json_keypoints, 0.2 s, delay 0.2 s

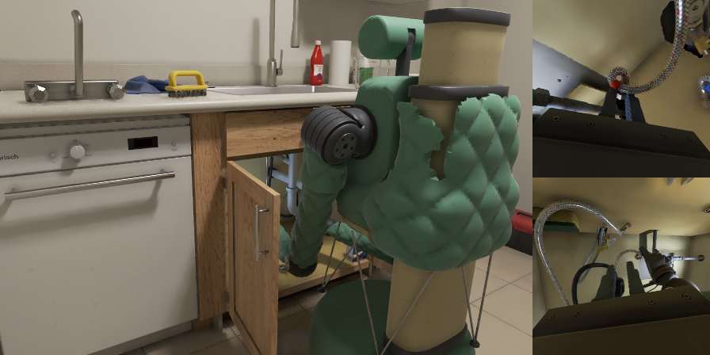R 723 -130 119, 92 24 -32, -32 93 -20, 20. L 933 21 88, 83 -6 -55, -49 -53 -69, 15. Base. Camera -733 950 906, 82 -51 -28, -53 -85 1
{"right": {"points": [613.2, -159.2, 157.6, 729.4, -148.4, 123.0, 716.7, -111.3, 115.1]}, "left": {"points": [833.3, 28.2, 153.2, 924.7, 11.1, 75.4, 942.2, 29.9, 99.7]}, "base": [0.0, 0.0, 0.000]}

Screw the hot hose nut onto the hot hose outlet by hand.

{"right": {"points": [613.3, -158.9, 157.6, 729.4, -148.1, 123.0, 716.8, -111.0, 115.1]}, "left": {"points": [853.7, 29.9, 208.6, 930.3, 51.7, 118.3, 943.5, 56.0, 132.8]}, "base": [-0.1, 0.0, 0.001]}
